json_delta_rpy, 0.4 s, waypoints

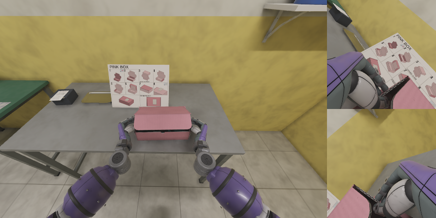R 508 -139 126, 84 53 -13, 53 -85 0, 3, tips 16 35 125, 20 53 125, 5 54 125, -13 65 121. L 515 145 126, 83 -54 -13, -55 -84 -1, 9, tips 15 -31 125, 21 -55 126, 4 -55 125, -13 -63 121. Base. Head 0 45. Camera 138 0 580, 71 0 -71, 0 -100 0

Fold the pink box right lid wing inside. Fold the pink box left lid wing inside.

{"right": {"position": {"x": 0.8, "y": 0.6, "z": -1.3}, "rotation": {"roll": 0.0, "pitch": 0.2, "yaw": 0.4}, "grip": 0.00, "thumb": {"thumb_x": 0.1, "thumb_y": 9.1, "thumb_z": -3.2}, "index": {"index_x": 0.0, "index_y": -9.0, "index_z": -4.0}, "middle": {"middle_x": 0.1, "middle_y": -1.4, "middle_z": -0.6}, "ring": {"ring_x": 0.0, "ring_y": -0.2, "ring_z": -0.1}}, "left": {"position": {"x": -0.3, "y": 0.0, "z": -0.7}, "rotation": {"roll": 0.0, "pitch": 0.2, "yaw": -0.8}, "grip": 0.15, "thumb": {"thumb_x": -0.2, "thumb_y": 2.6, "thumb_z": 0.1}, "index": {"index_x": 0.3, "index_y": -3.2, "index_z": 0.2}, "middle": {"middle_x": 0.0, "middle_y": -3.0, "middle_z": -0.2}, "ring": {"ring_x": 0.0, "ring_y": -3.5, "ring_z": 0.0}}, "base": {"forward": -0.1, "left": -0.2, "turn_left": 0.0}}
